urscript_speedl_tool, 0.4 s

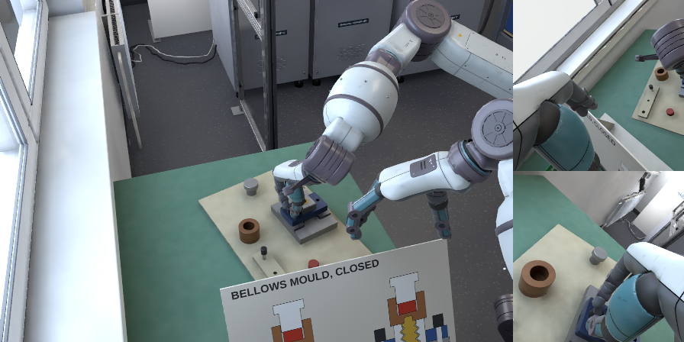R 46 921 929, 1 100 1, -49 -1 87, 5, tips 22 40 153, 25 74 155, 9 56 79. L 213 655 604, 0 100 0, 99 0 -14, 119, tips 21 14 152, 30 -130 154, 6 -130 154. Camera 998, -3 65 76, 100 4 0

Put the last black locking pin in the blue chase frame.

speedl(in_tool([0.000, 0.000, -0.010, 0.00, 0.00, 0.00]), a=5) # right
rq_move(231) # right
set_thumb([0.000, -0.009, 0.000]) # right
set_index([-0.004, 0.015, 0.000]) # right
set_middle([0.000, -0.004, 0.027]) # right
speedl(in_tool([0.000, 0.000, 0.000, 0.00, 0.00, 0.00]), a=5) # left
rq_move(0) # left
set_thumb([0.000, 0.000, 0.000]) # left
set_index([0.000, 0.000, 0.000]) # left
set_middle([0.000, 0.000, 0.000]) # left
